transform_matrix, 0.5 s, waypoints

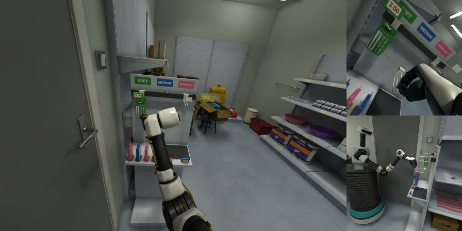R 661 -381 266, 35 -24 -91, 77 -49 42, 0, tips 15 40 124, 24 53 125, 6 54 125, -10 42 56, -22 42 51. Base. Head -35 16. Camera 159 -56 602, 73 -54 -41, -56 -82 10
matrix: 0.542 0.765 0.347 0.661 0.840 -0.488 -0.236 -0.381 -0.011 0.419 -0.908 0.266; gripper: 0.000; thumb: 0.015 0.040 0.124; index: 0.024 0.053 0.125; middle: 0.006 0.054 0.125; ring: -0.010 0.042 0.056; little: -0.022 0.042 0.051
base: 0.000 0.000 0.000
head: -0.603 0.279

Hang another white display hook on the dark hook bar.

matrix: 0.522 0.780 0.345 0.669 0.853 -0.479 -0.208 -0.373 0.003 0.403 -0.915 0.375; thumb: 0.017 0.053 0.119; index: 0.022 0.046 0.123; middle: 0.005 0.047 0.121; ring: -0.010 0.041 0.057; little: -0.021 0.040 0.052
head: -0.601 0.279
